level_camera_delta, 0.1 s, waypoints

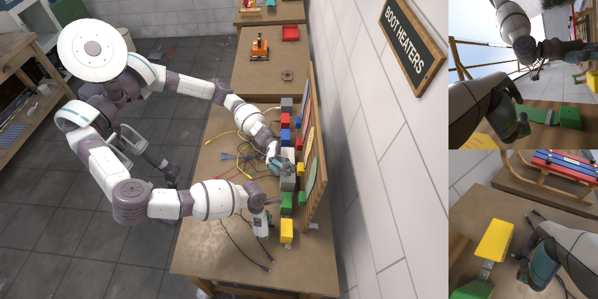R 76 1100 415, 31 89 33, -24 41 -88, 0, tips 25 43 133, 27 69 136, 9 56 79. L 184 871 545, 72 6 -69, 55 57 62, 11, tips 24 -36 133, 26 -80 136, 9 -54 93. Base. Camera 1127, -9 78 62, 99 11 0

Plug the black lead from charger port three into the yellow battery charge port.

R514500499500502500501t502507497i501494497m500499501 L500500501500500501499t500500500i500500500m500500499 B500500500
